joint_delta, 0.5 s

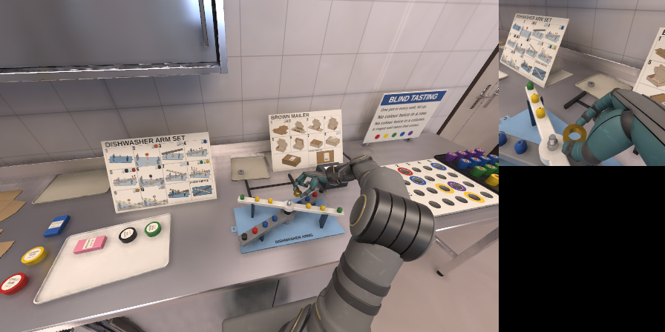R joints 52 24 14 92 48 78 -58, 448 -130 144, -18 61 -77, 96 28 0, 14, tips 13 21 104, 13 58 105, 5 38 53. Torso joints 518. Base. Camera 25 141 620, 78 -16 -61, -20 -98 0

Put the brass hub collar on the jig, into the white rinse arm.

R494469506552509476492486t500508498i501492498m500500499 B500500500
